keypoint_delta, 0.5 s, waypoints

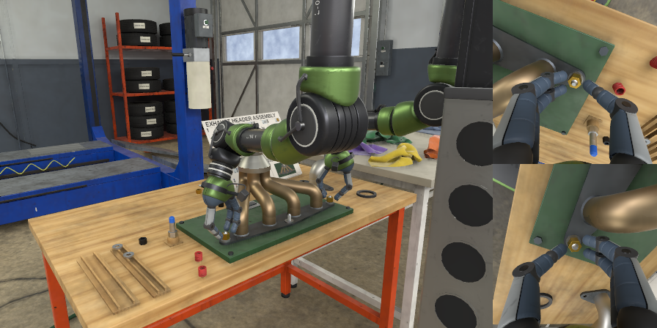R 268 398 1120, -17 98 6, -94 -18 30, 23, tips 0 -21 145, 12 20 147, -12 20 146. L -61 399 860, 10 99 13, -61 16 -78, 23, tips 0 21 145, 12 -20 147, -12 -19 146. Base. Camera 453, 0 25 97, 100 1 0

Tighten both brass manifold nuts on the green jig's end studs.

R490499524508501510533503406t500500500i500501500m500500500 L530500493502501507397495517t500500500i500500500m500499500 B500500500
